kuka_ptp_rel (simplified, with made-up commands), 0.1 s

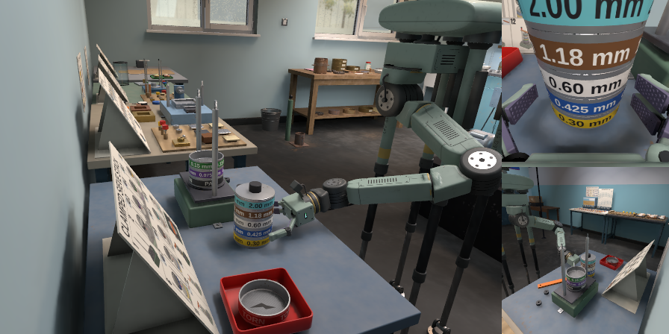R joints -90 74 121 122 28 -40 82, 770 140 41, 97 0 -25, 0 -100 0, 120. Torso joints 618. Base. Camera 1114 875 525, -36 -86 -37, -93 37 5

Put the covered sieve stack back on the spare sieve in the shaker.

PTP_REL {A1 1.07, A2 -0.20, A3 -0.50, A4 -1.14, A5 -0.30, A6 0.14, A7 -0.12}
